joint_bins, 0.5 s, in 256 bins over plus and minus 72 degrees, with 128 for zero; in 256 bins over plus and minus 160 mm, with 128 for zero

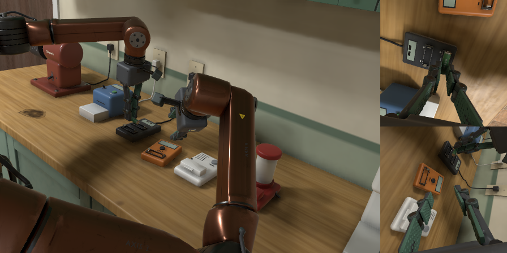R joints 47 45 -17 98 -105 73 -106, 649 -92 1059, 44 63 -64, 37 52 77, 49. L joints 87 38 -63 58 -102 97 -53, 701 142 994, 7 10 -99, -100 -2 -7, 13. Torso joints 386. Camera -7 -619 1468, 73 53 -44, 63 -77 11

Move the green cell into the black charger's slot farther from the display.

128 129 128 129 128 128 129 91 128 125 126 121 127 130 123 0 128
